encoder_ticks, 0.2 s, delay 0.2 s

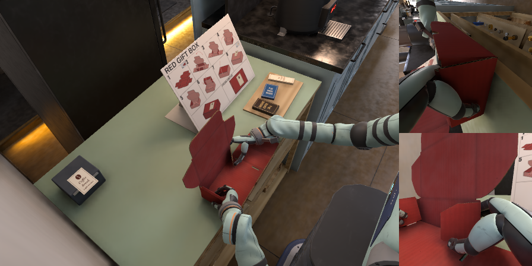R joints 26 24 -22 82 111 -42 -11, 523 -57 17, -5 86 -50, 91 25 34, 36, tips 17 17 104, 18 65 105, 4 66 105. L joints 13 16 -18 119 49 -71 -52, 473 99 31, 72 6 -69, -8 100 0, 22, tips 13 -23 105, 18 -58 105, 3 -56 106. Torso joints 221. Base. Camera 237 406 853, 42 -47 -78, -80 -60 -7
2342,2320,1800,2979,3307,1570,1928,36,17,17,104,18,65,105,4,66,105,2191,2233,1839,3398,2602,1242,1453,22,13,-23,105,18,-58,105,3,-56,106,221,0,0,2048

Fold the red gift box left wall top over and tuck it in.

2340,2316,1803,2971,3309,1566,1913,51,-4,1,101,18,66,105,4,66,105,2200,2246,1833,3387,2629,1251,1433,28,13,-19,105,18,-62,106,3,-59,106,221,0,0,2048
